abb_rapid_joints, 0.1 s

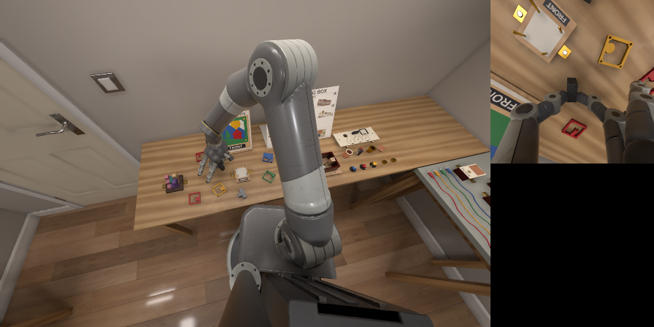R joints -24 39 21 113 -29 38 -97, 419 340 69, -4 3 -100, -81 58 5, 13, tips 0 -20 175, 30 109 170, 0 16 177, -30 111 168. Torso joints 790. Base. Camera 6 163 841, 48 4 -87, 9 -100 0
MoveAbsJ [-24.0,38.5,21.4,112.8,-29.0,37.9,-96.7], vmax, fine, tool0;
g_MoveTo 13.1;
Set_thumb [0.0,-19.9,175.4];
Set_index [30.3,108.6,169.9];
Set_middle [0.0,16.5,177.5];
Set_ring [-30.3,110.6,167.7];
Set_torso [790.1];
Set_base [0.0,0.0,0.0];

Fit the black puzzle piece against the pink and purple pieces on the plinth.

MoveAbsJ [-24.2,35.5,21.6,112.7,-26.5,41.0,-92.8], vmax, fine, tool0;
g_MoveTo 0.0;
Set_thumb [0.0,-9.9,171.4];
Set_index [30.3,108.7,169.5];
Set_middle [0.0,1.5,171.5];
Set_ring [-30.3,102.6,172.7];
Set_base [0.2,0.0,0.0];
